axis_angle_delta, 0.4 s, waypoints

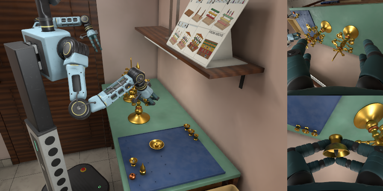R 359 -446 230, 48 2 -88, -4 100 -1, 15, tips 19 -14 109, 19 17 109, -19 8 105, -19 -8 105. L 460 200 420, -2 -59 -81, 56 66 -50, 112, tips 19 66 131, 19 -66 131, -19 -66 131, -19 66 131. Base. Camera -369 -1130 782, 63 63 -45, 71 -71 -1

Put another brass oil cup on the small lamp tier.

right position: 7.9 7.9 12.7; rotation: 0.12 -0.53 0.84 18.9; gripper: 0.0; thumb: 0.0 0.4 -0.2; index: 0.0 -0.8 -0.4; middle: 0.0 0.0 0.0; ring: 0.0 0.0 0.0
base: 0.0 0.0 0.0
